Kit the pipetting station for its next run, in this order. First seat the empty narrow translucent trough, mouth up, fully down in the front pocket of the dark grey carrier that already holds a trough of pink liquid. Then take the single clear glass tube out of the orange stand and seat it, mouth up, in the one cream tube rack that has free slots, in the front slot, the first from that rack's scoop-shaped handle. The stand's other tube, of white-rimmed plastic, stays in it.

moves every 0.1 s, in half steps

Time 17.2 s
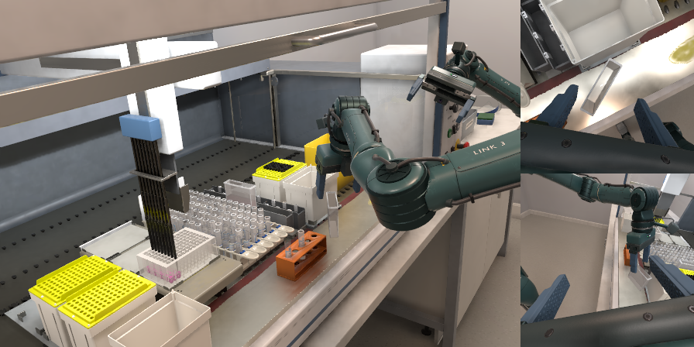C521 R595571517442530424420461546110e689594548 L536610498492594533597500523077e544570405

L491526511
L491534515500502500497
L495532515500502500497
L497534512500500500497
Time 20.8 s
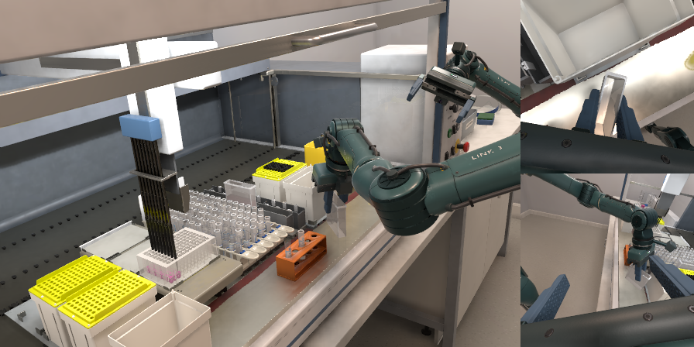C521 R595571517442530424420461546110e689594548 L534622503492594533598500521022e546575410

L500500500500500500497
L500500500500500500497
hold
L500500500500500500497
L500500500500500500497
L500500500500500500497
L500500500500500500497
L500500500500500500497
L500500500500500500497
L500500500500500500497
L500500500500500500497
L500500500500500500497
L500500500500500500497
L500500500500500500497
L500500500500500500497
L500500500500500500497
L500500500500500500497
L497492494500498500497
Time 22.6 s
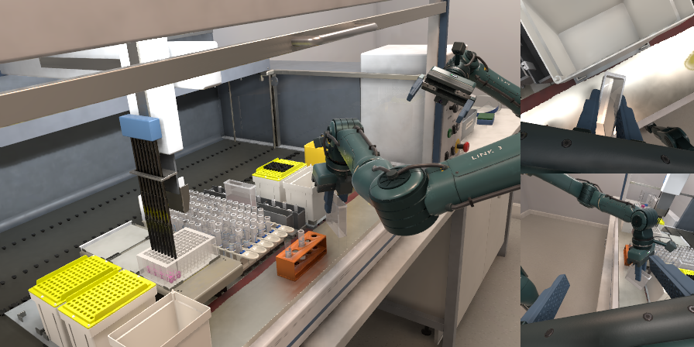C521 R595571517442530424420461546110e689594548 L534622503492594533598500521021e546575410

L496476484500496500497
L493460471502492500497
L486448459500488500497
L474446460500482500497
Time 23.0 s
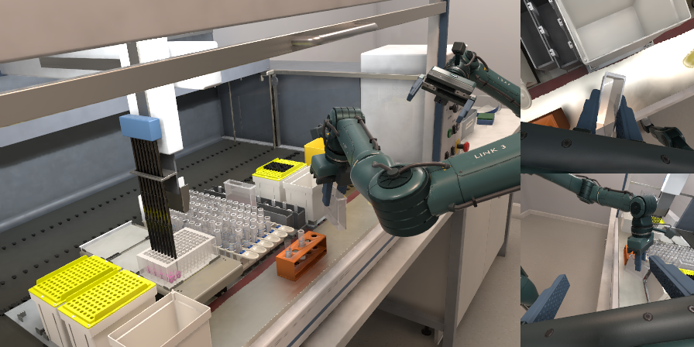C521 R595571517442530424420461546110e689594548 L532613496490594533596500528021e545572405

L461450468500474500497
L450460477500466498497
L443470489500464498497
L440478502500464500497
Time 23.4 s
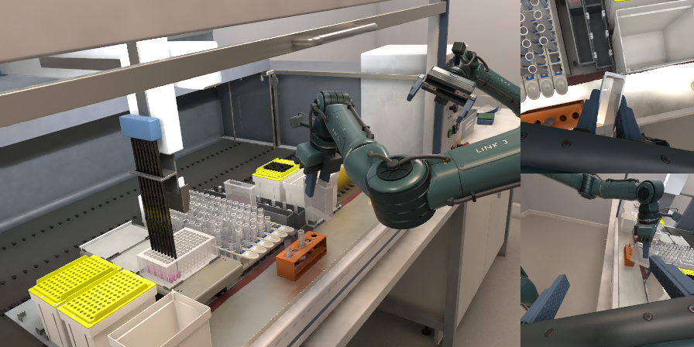C521 R595571517442530424420461546110e689594548 L522606492484594530588499548021e543568403

L443488516498466500497
L444494525498464500497
L447500531500464502497
L449504535500468502497
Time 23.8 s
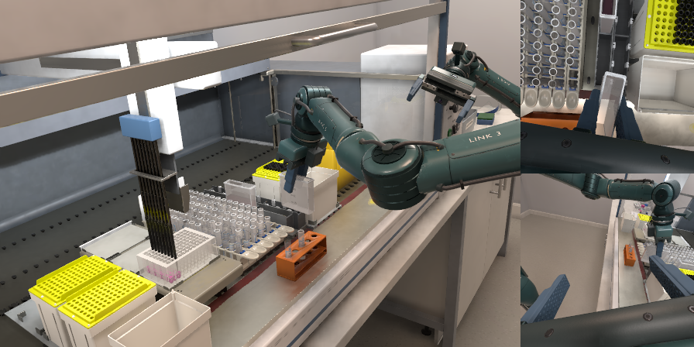C521 R595571517442530424420461546110e689594548 L509604498476594524570500571021e544565412

L449506537500474502497
L457506532500482500497
L466506525500492500497
L477504516500500502497
